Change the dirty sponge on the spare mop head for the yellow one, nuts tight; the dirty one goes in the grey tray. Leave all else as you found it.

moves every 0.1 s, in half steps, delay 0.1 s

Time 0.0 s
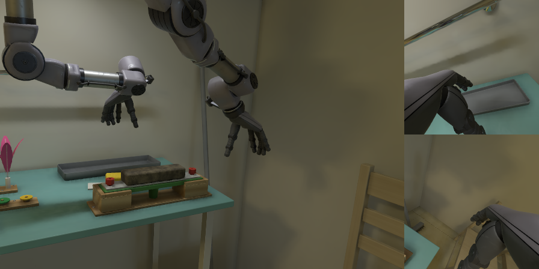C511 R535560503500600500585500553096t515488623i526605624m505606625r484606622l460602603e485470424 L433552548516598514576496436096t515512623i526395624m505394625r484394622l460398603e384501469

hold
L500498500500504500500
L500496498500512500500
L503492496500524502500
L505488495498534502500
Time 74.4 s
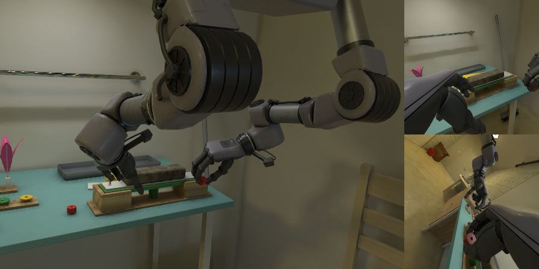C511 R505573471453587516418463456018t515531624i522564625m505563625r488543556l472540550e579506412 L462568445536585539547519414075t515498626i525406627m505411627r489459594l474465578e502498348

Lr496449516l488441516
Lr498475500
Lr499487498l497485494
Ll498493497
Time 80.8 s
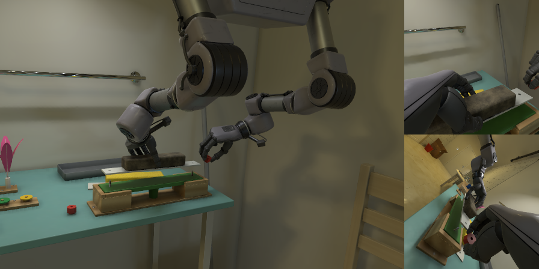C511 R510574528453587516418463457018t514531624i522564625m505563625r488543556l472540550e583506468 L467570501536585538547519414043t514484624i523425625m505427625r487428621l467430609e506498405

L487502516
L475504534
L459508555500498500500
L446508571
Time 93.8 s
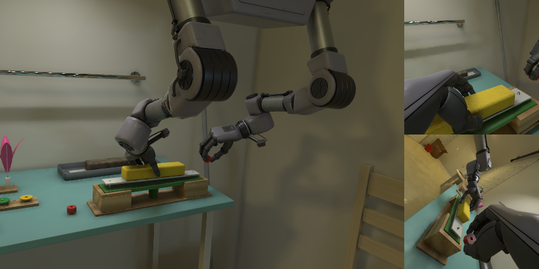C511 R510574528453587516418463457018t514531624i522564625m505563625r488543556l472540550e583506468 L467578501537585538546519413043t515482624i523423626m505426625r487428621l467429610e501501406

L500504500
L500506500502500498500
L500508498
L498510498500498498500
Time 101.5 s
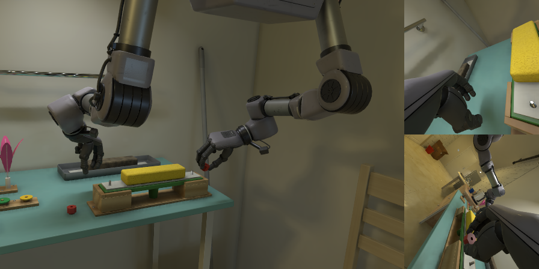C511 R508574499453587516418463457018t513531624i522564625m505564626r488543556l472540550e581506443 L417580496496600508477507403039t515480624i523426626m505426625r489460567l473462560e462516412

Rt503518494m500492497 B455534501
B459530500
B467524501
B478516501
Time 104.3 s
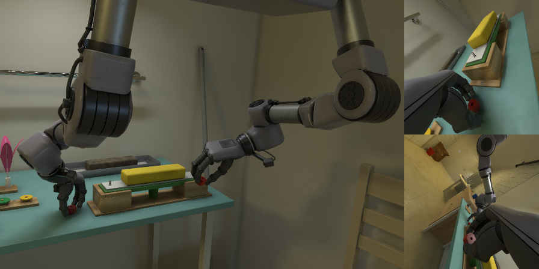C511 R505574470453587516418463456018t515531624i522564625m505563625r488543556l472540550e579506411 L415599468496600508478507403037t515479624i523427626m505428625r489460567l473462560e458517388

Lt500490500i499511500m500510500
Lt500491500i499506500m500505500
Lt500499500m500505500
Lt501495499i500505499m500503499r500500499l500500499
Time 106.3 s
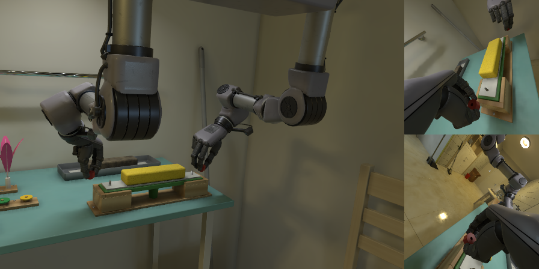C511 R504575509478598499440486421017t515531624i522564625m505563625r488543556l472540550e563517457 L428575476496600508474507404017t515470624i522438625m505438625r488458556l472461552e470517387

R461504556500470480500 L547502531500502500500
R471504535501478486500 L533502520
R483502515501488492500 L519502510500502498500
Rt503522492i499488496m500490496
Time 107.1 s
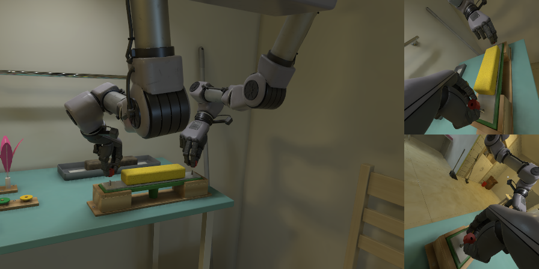C511 R497576520492600496456493410018t514531624i522564625m505563625r488543556l472540550e542511476 L437575482497600509472507404017t515470624i522438625m505438625r488457555l472460551e481516396

hold
hold
hold
R499510504 L502510500
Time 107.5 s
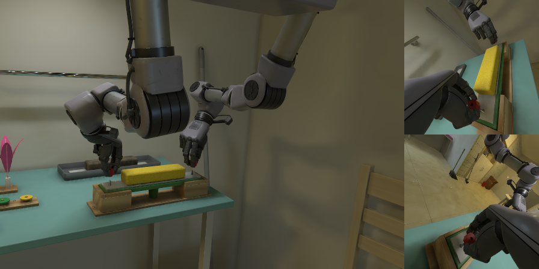C511 R497576520492600496456493410018t514531624i522564625m505563625r488543556l472540550e542511476 L437575482497600509473507404017t515470624i522438625m505438625r488457555l472460551e481516396

R499518504 L502518500498500502500
R499518504 L502518500
R500514502 L500514500
R500510500 L500512500
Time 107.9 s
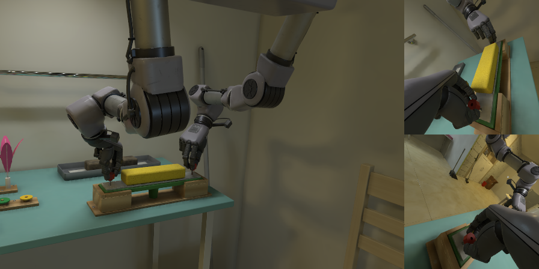C511 R497579520492600496456493410018t514531624i522564625m505563625r488543556l472540550e541510477 L438579482497600508472506404017t515470624i522438625m505438625r488457555l472460551e481516396

R500508500 L500510500
R500506500 L500506500
R500502500
hold
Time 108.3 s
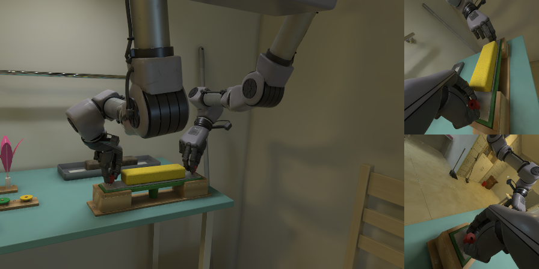C511 R497581520492600496456493410018t514531624i522564625m505563625r488543556l472540550e541510478 L438580482496600508472506404017t515470624i522438625m505438625r488457555l472460551e481517396

hold
R500504500 L500504500
R500510500500504498500 L500508500500506500500
R500506500500526498500 L500506500500542500500
R500500498500550500500 L498502500500580500500
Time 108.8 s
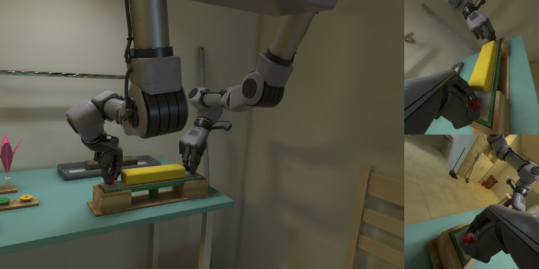C511 R497582520492600496455493411018t514531624i522564625m505564625r488543556l472540550e541510478 L438581482497600508471506405017t515470624i522438625m505438625r488457555l472460551e480517397

R500500498500564502500t503520493i499488496m500490496 L498502500500600498500
R500500498500568502500t503518494m500491497 L498502500500604498500
R500502498500566500500t504521493i499487496m500490496 L498502502500604500500
R500502498500564500500t503519494i499489497m500491497 L498502500498604500500
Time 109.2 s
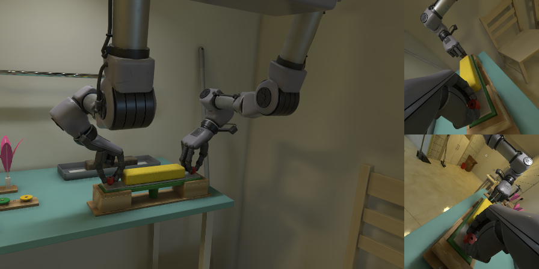C511 R497582520491600499422493438017t514531624i522564625m505563625r488543556l472540550e551515468 L437581482502600508418506443017t515470624i522438625m505438625r488457555l472460551e463516407

R500500498500566500500 L498502502498604500500
R501500496500566500500t503521492i499488496m500490496 L498502502498604500500
R498502498502566498500t503519493m500491496 L500502502498606500500
R498502498502566498500t503521492m500489495 L500502502498606502500
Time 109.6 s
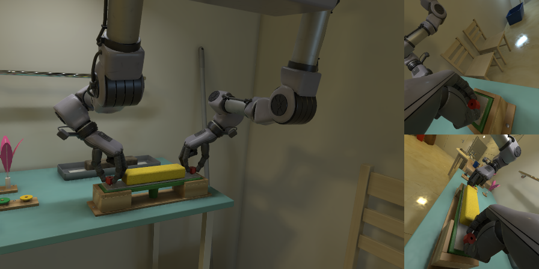C511 R497582520492600503402493482018t515531624i522564625m505563625r488543556l472540550e557517455 L437582482507600505401507515017t515470624i522438625m505438625r488457555l472460551e455508429

R498500498500566500500t503524491i499486495m500489495 L502502502498604502500
R498500498500560500500t503526490m500488495 L502502502498596500500
R500500498502538500500 L502500500498562500500
L502500498500524502500
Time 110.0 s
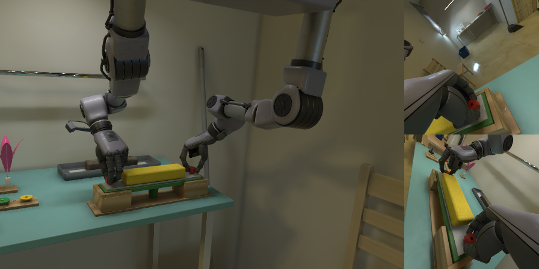C511 R497582520495600506405493530017t514531624i522564625m505563625r488543556l472540550e554516440 L437582483509600498439507579017t515470624i522438625m505438625r488457555l472460551e456494449

R500500500500502500500t504522492i499488496m500490496 L502502498
Rt503517495i500490497m500492497
hold
Rt502513496i500493498m500494498 Lt502479493i499512496m500510496
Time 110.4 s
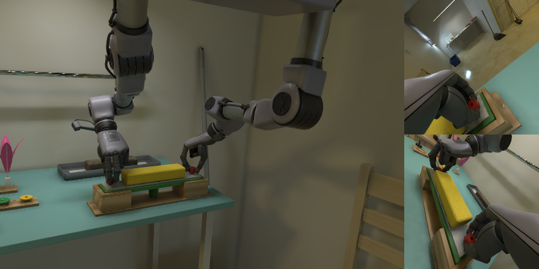C511 R497582520495600507407493536018t514530624i522564625m505563625r488543556l472540550e554516438 L437582483507600497447507585017t515470624i522438625m505438625r488457555l472460551e457493450

Rt501505499i500498499m500498499 Lt501493498i500504499m500503499
R500500498500498500500t500500499i500501500m500501500 L500500498500498500500t500501500i500499500m500499500
R500494500500496500500t500499500 L500494500500496500500
R498488500500490500500m500501500 L500490498500490500500i500499500m500499500
R498484502500464500500i500501500 L500486500500464500500t500500499
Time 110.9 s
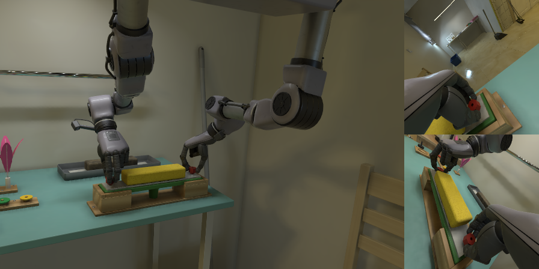C511 R497581519495600507406493533022t514528624i522565625m505565625r488543556l472540550e554516439 L437581482508600497445507583021t515472624i522436626m505436625r488457555l472460551e457494449

R500484502500434500500t500498500i500503500m500503500 L500484500500436500500t500502500i500497500m500497500
R501488504500410500500t500495500i500505500m500505500r500499503l500499503 L500488500500412500500t500505500i501493500m500494500r500501503l500501502
R502492502498390500500t501495500r500498506l500499504 L500492498500394498500r500501505l501502505
R502496502498386500500t501497500r500497507l500499505 L501496496502388498500t500503500i500497500r500500506l501502506
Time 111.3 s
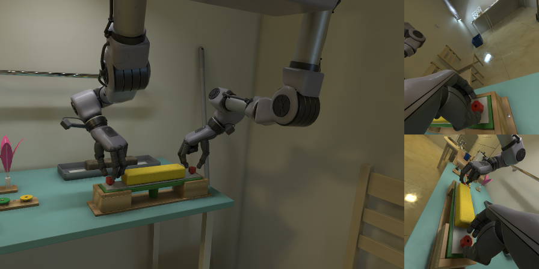C511 R497578520493600505402494481029t514525624i522569625m505569625r488542557l472539552e556517451 L437578483507600501411506544029t515475624i522431626m505432625r488458557l472461552e457502439

R499498504498384500500r500498506l500499505 L501500496502386498500r500501506l500501505
R500500502498382500500r500499504l500499504 L503502496502386498500r500501505l500500504
R500498502498382500500r500500503l500499503 L502500498502386498500r500502504l500500502
R498500502498384500500 L502502498502386498500
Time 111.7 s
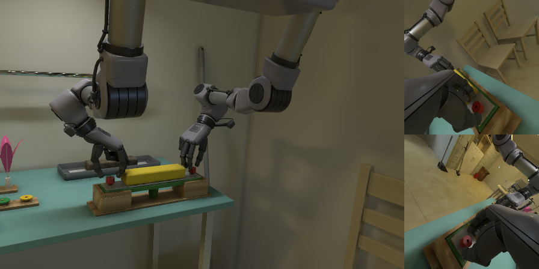C511 R497578520492600498452494413032t515523624i523570625m505570625r489540565l473538558e545512473 L437578482503600507408506462032t515477624i523429626m505430625r489459564l473462559e460513416

R498502500498386498500l500500501 L502504498502388498500
R498504500498390498500l500500501 L502508500502392500500
R498508500498402498500 L502510500502404500500
R498510500500430498500 L504514503502434502500
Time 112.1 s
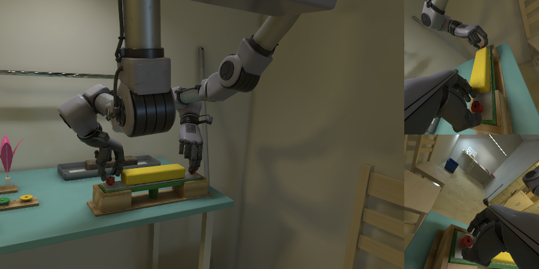C511 R497579520496600491530493405032t515523624i523570625m505570625r489540566l473538559e525500485 L438579482498600508463506407032t515477624i523429626m505430625r489460566l473462559e475517398

R498512500500462498500 L502514502502466502500
L500510500500486502500
R500502500502496498500
hold
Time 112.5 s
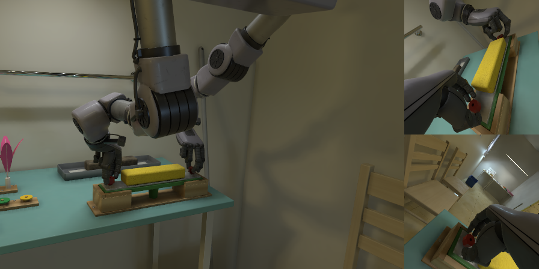C511 R497581520499600491553493415032t515523624i523570625m505570625r489540566l473538560e517493488 L438581482496600507486506401032t515477624i523429626m505430625r489460566l473462559e485516396

R500500498500500500500
Rt500501500i500499500m500498500 Lt500499501i500503500m500502500
R500500502t500505500i500495500m500494500 Lt500496500i499506499m500505500
R500502500500502500500t500508500i499492500 Lt500492500i499506500m500505500
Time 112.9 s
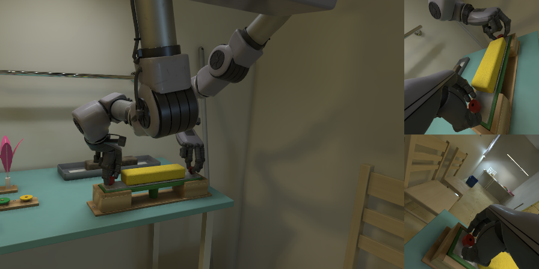C511 R497581520500600491553493416031t515524624i522569625m505569625r489540566l473538560e517494487 L438581482495600507486506401031t515477625i522431626m505431625r489460566l473462559e485516396

Rt500509500i500496500m500495500 Lt500495500i499506500m500505500
Rt500499500i500495500m500495500 L500500500502502500500t500496500i500505500m500505500
Rt501507498i500496499m500496498 Lt500499500i500502500m500503500
R500500498500508500500t503522492i499488496m500489495r500500497l500500498 L500500500500508500500t501484495i499508497m500506497r500499499l500500499
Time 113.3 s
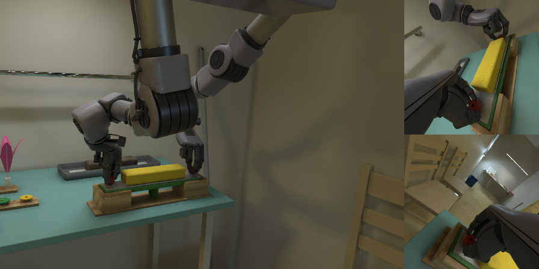C511 R497581520499600491552493415021t515527625i522564626m505563626r489540566l473538560e517494487 L438581482495600508485507401021t515473625i522436626m505437626r489460566l473462559e485516396

R500500500500546500500t505537484i499482493m500484492 L500502500498544500500t503469487i499515494m500513493r500500497l500500497
R502500500500586500500t505539481i498481492m500483491r500500497l500500497 L498502500498584500500t504467486i499516494m500514493
R500500500500608502500t505539482i498479492m500482491r500500497 L496500501500604498500t504470488m500513494r500500497
R502500498500612502500t505538482m500481491l500500498 L498500500500610498500t505467486i499517494m500515493r500500497l500500498
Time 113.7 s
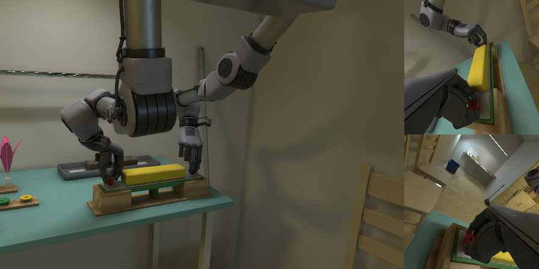C511 R497581520496600493512493401017t515531623i522563625m505562625r489540563l473538557e524499486 L438581482498600508447506416017t515470624i522437625m505438625r489460563l473462556e476517398

R503500496500610502500r500500497l500500498 L498500500500610498500t505463483i498519493m500517492l500500498
R503500496500610502500r500501497l500500498 L498500502500608498500t506462481i498520492m500517491r500500497l500500498
R501502496498612502500t505536482i498480492m500482491l500500498 L498500502498608500500l500499498
R498502498498612502500t506535484i498481493m500483492r500501497l500501498 L500502502498608500500t505463482r500499497l500499498
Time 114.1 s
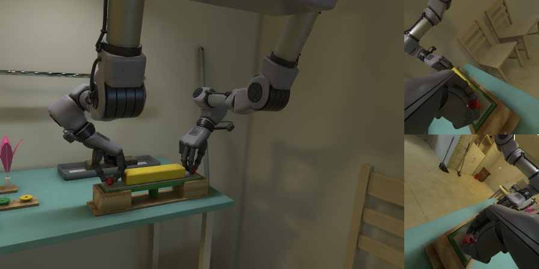C511 R497581520492600498435494424017t514531624i522563625m505562625r488541559l473538554e544512474 L437581482505600507402507481017t515469624i522437625m505438625r489460559l473462554e459513415

R498502498500612500500t505533485i499482493m500484492r500501498l500501498 L502500502498610500500
R499502496502614500500t505532486r500501498l500501498 L502500502498612500500t505464483m500517492r500499498l500499498
R499502496502610500500t505531486i499483493r500501499 L502500502498610502500
R498500498502604502500t505531487i499483494m500485493r500501499l500501499 L502500502500602502500t505466484i498519492m500516492r500499499l500499499
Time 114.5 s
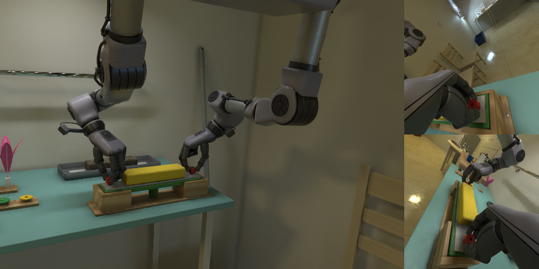C511 R497581520494600504400494497017t515531624i522563625m505562625r488542556l473539552e556517453 L437581482509600501419507558017t514469624i522437625m505437625r488459557l472461552e455501439

R498500498502566502500 L502500500500564500500
R498500498502524500500 L502500500498526500500t505467485i498519493r500498499
hold
L502500500500500502500
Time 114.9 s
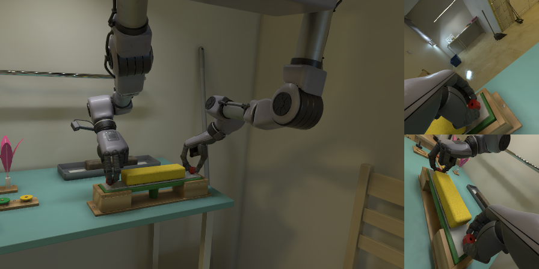C511 R497581519495600507407493536017t515531624i522563625m505562625r488543556l472540551e554516438 L437581482509600497447507585017t514469624i522437625m505437625r488457556l472460551e457493450

R500500500 L502500500
Rt504531487l500501499
hold
Rt502521493i499489496m500490496 Lt503478492i499513496m500510496
Rt501505499i500497499m500498499l500499501 Lt501495499i500503499m500503499
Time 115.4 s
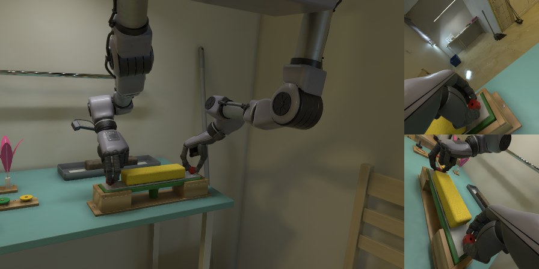C511 R497581520495600507407493535017t515530624i522563625m505562625r488543556l472540550e554516438 L437581482508600497447507584017t515469624i522437625m505437625r488457555l472460551e457494450

R500498500t500499500i500501500m500501500 L500498500500498500500t500501500i500499500m500499500
R500496500500496500500 L500496500500496500500
R500492500500486500500i500501500m500501500 L500492500500486500500i500499500
R500486502500458500500t500500499i500501500 L500486500500458500500t500500499m500499500
R502486502500428500500t500497500i500503500m500503500 L498486500500430500500t500503500i500497500m500496500
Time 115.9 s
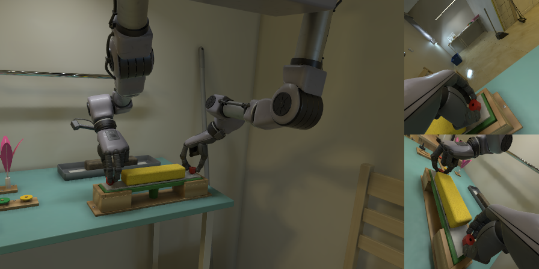C511 R497580519495600507405493531022t515528624i522565625m505564626r488543556l472539551e554516439 L437580482508600497443507582022t514472624i522435626m505435625r488457555l472460551e457495448

R502488502500404500500t500494500i501506500m500506500r500499504l500499503 L498490498500406500500t500507500i501494500m500494500r500502504l500501503
R502492502500388500500t500495500i500504500r500499505l500499505 L499494496500392500500t500505501i500496500m500496500r500501505l500501504
R500496502498386500500t500498500r500499505 L501498496502388498500r500501505l500501504
R501498504498382500500r500499505l500499504 L501500496502386498500r500501505l500501505
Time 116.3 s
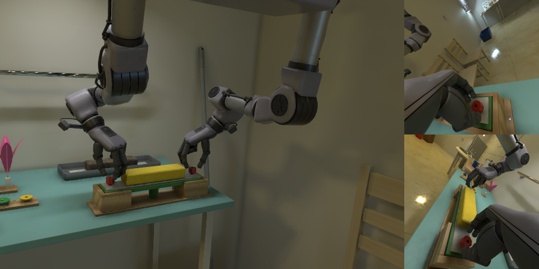C511 R497578519492600503406494467032t515523624i523570625m505569626r488542559l473539554e555517458 L437578483507600502405506531032t514477624i523430626m505430625r488458559l473461554e456506433

R499500504498382500500r500499505l500499503 L501500496500384498500t501499500r500501505
R500500502498384500500r500499504 L502500498502386498500r500501504l500501503
R498500502498384498500l500500502 L504502499502386498500
R498502500498384498500l500500501 L504504499502388498500r500501501
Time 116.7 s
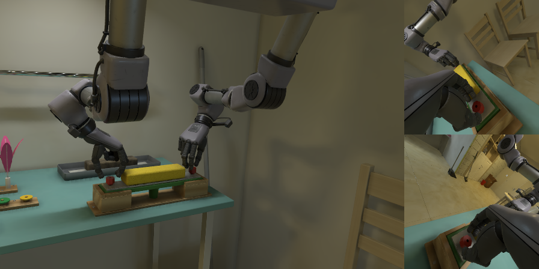C511 R497578520492600496464493407032t515523624i523570625m505570626r489541565l473537559e539509478 L437578482503600507414506450032t515477624i523430626m505430625r489459565l473462558e463515409

R498504500500392498500 L502508500502394500500
R498508500500406498500 L502512500502408500500
R498512500500438498500 L502514500502440502500
R498512502500468498500 L498512502502470502500
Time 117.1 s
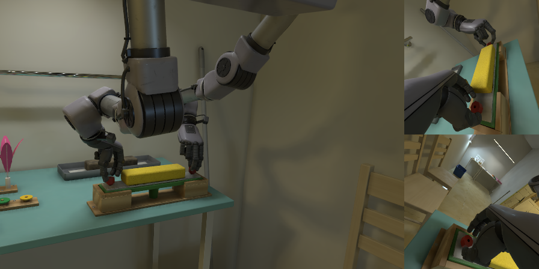C511 R497579520497600491540493409032t515523624i523570625m505570626r489540565l473538559e521497486 L438579482498600508473507404031t515476624i523430626m505430625r489460566l473462559e481517396

L500508500
L500502500500498502500
hold
hold
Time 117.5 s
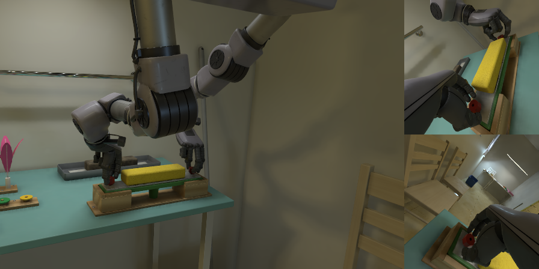C511 R497581520499600491553493415032t515523624i523570625m505570626r489540565l473538559e517494488 L438581482496600508486507401031t515476624i523430626m505430625r489460566l473462559e485516396

hold
Ri500499500m500499500 Lt500499500i500502500
Rt500503501i500495500m500495500 L498502498t500496500i500505500m500504500
Rt500507501m500494500 L498502500500502500500t500492500i499506500m500507500
Rt500510500i499494500m500494500 Lt500495500i499506500m500505500
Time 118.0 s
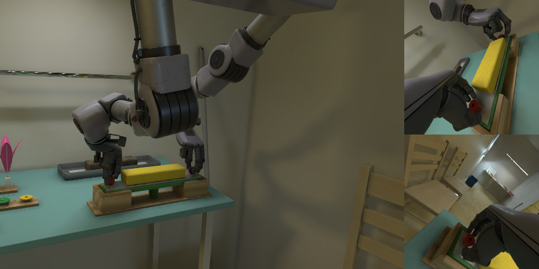C511 R497581520499600491553493415030t515524624i522568626m505569626r489540566l473538559e517494487 L438581482496600508486507401029t515475624i522432626m505431625r489460566l473462559e485516396

Rt500506500i499494500m500494500 Lt500498500i499506500m500505500
R500500498500508500500t500503499i500498499m500499499 L500500500500508500500i500502499m500501500
R500502498500546500500t502517494i499491497m500492496r500500499l500500499 L500500498500544500500t501483495i499509497m500506497r500500499l500500499
R502502498500586500500t504532487i499485494m500486493r500500497l500500497 L498500498500584500500t503467487i499516494m500513494r500500497l500500498
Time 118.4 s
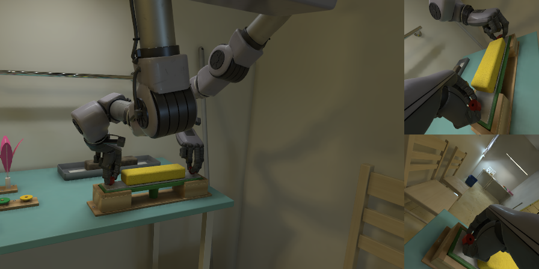C511 R497581520499600491551493414021t515528625i522564626m505564626r489540565l473538559e518494487 L438581482496600508483507402021t515473625i522436626m505437625r489460566l473462559e484516396

R502500500500608502500t506540480i498480492m500482491 L496500499500606500500t505459480i498521492m500518491l500500497
R502500498500612502500i498479492m500482491r500500497l500500497 L498500502500610498500i498521491r500500497
R502500498500610502500t506539481m500481491r500500497l500500498 L498500502498608498500i498522491m500519491r500500497l500500498
R500500498500610502500i498479492l500500498 L498500502498608498500m500518491l500500498
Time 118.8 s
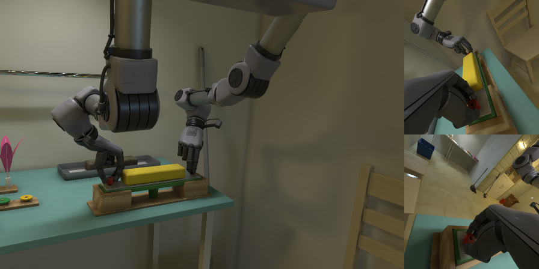C511 R497581520494600495481494402017t514531624i522564625m505563625r489540562l473538556e534506482 L437581482501600509423506436017t515469624i522437625m505438624r489460563l473462556e465516405

R501500496500612502500r500500497l500500498 L500500502500610500500t505462481r500500497l500500498
R499502496500612502500t508536482i498480492m500482491l500501498 L500500502500608500500t504464483i498520492m500516492l500499498
R499502496500612502500t508534484i499482493m500483492r500501497l500501498 L502500502498610500500t504466485i498519493r500499497l500499498
R498500498500612502500t508532486i499483494m500484493l500501498 L502500502498612500500t504468486i499518493m500515493l500499498
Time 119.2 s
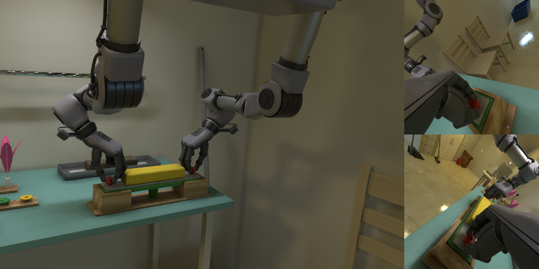C511 R497581520492600501415494447017t512531624i522563625m505563625r489540559l473538554e552515465 L437581482507600506401506510016t515469624i522437625m505438625r489460559l473462554e455508427

R498500498500612500500t507531486m500485493r500501498 L502500502498610502500t504469487i499517494m500514494l500499498
R498500498502606500500t506531487i499484494r500501499l500501499 L502500500498604502500t503470488r500499499
R498500498502564500500t506530488m500486494r500501499l500501499 L502500500498564500500t503471488m500513494l500499499
R500500498502524500500t505529488r500501499 L502500500498526500500t503472488i499516494r500499499l500499499
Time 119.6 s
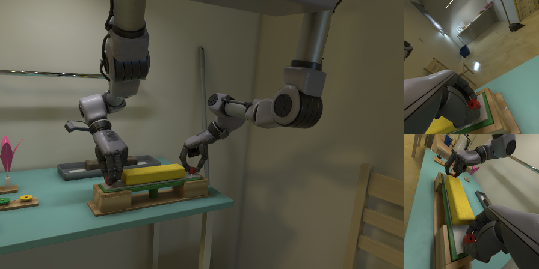C511 R497581520495600506403493525017t514531624i522564625m505562625r488542556l473539552e555517442 L437581483509600498438507578017t515469624i522437625m505438625r488459557l472461551e456495448

Rl500501499 Lt503472489r500499499
R500500500m500487494 Lt503471488i499517494
Rt504522492i499488496m500490496 Lt502477492i499513496m500511496
Rt501508498i500496499m500496499 Lt501492498i500505499m500504499
